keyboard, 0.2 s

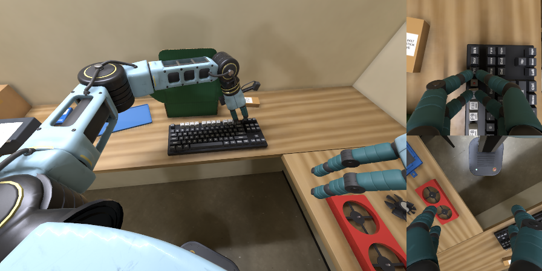R 234 220 70, 0 100 0, -91 0 42, 112, tips 19 -66 131, 19 66 131, -19 66 131, -19 -66 131. L 143 422 450, 38 93 5, 12 0 -99, 3, tips 19 10 131, 19 -9 131, -19 -9 130, -19 9 130. Base. Camera 1475, 0 77 64, 100 0 0

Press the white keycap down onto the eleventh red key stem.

L> d1 f1 ring 0 1 1
